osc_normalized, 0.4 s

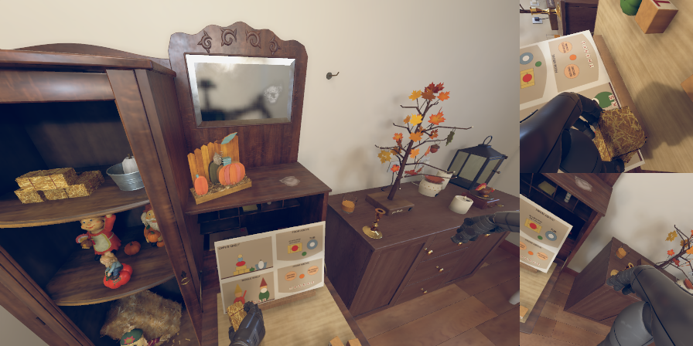R 312 -399 487, 0 0 -100, 99 14 0, 96, tips 15 -12 123, 21 106 124, 4 106 125, -13 107 122, -28 104 102. L 346 80 117, 56 51 -65, -61 79 9, 46, tips 15 -16 124, 22 -77 126, 4 -77 126, -13 -73 122, -27 -73 110. Base. Camera 81 4 767, 89 6 -44, 7 -100 0

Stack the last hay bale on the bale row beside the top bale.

[0.000, 0.000, 0.000, 0.000, 0.000, 0.000, -1.00, 0.000, 0.000, 0.000, 0.000, 0.000, 0.000, 0.000, 0.000, 0.000, 0.000, 0.000, 0.000, 0.000, 0.000, 0.000, 0.024, 0.327, 0.377, 0.134, -0.181, 0.388, 0.36, 0.000, 0.000, 0.000, 0.000, 0.000, 0.000, 0.000, 0.000, 0.000, 0.000, 0.000, 0.000, 0.000, 0.000, 0.000, 0.000, 0.000, 0.000]
